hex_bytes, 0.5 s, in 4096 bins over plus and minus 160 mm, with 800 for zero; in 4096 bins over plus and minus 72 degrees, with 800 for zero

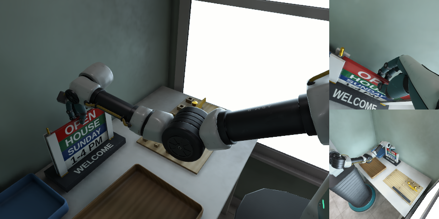R -278 500 627, -3 100 0, -80 -3 60, 5, tips 16 36 124, 29 55 125, 6 57 125, -10 40 63, -20 38 55. Base. Camera 698, 2 58 81, 100 -3 0

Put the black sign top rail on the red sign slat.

7D181356B8008008008E27FC7178097CA8F380780B8E58048027FE812801802822800800800
